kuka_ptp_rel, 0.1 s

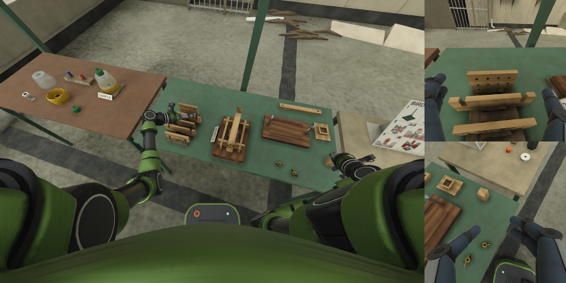R joints 65 -9 136 36 -91 98, 303 -559 243, 16 -50 -85, -95 -31 0, 50, tips 0 -34 146, 12 33 147, -12 33 147. L joints 12 17 74 67 -79 22, 714 186 142, 82 -33 -46, -39 -92 -4, 126, tips 0 87 138, 12 -86 139, -12 -86 139. Torso joints 708. Base. Head 0 62. Camera 97 0 875, 47 0 -88, 0 -100 0

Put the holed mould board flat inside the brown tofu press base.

R: GRIP(50.3)
L: PTP_REL {A1 -0.66, A2 0.75, A3 -2.71, A4 2.60, A5 2.76, A6 -2.68}
